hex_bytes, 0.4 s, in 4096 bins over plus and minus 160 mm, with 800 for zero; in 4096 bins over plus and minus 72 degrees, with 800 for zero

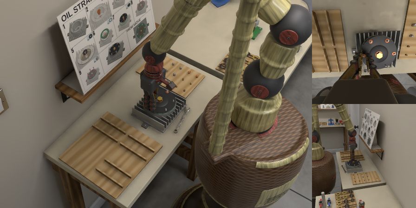R 20 1246 1038, 0 100 0, 58 0 81, 10. Camera 1329, 2 77 64, 100 -3 0

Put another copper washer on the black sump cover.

7F17FD826800800800EF3
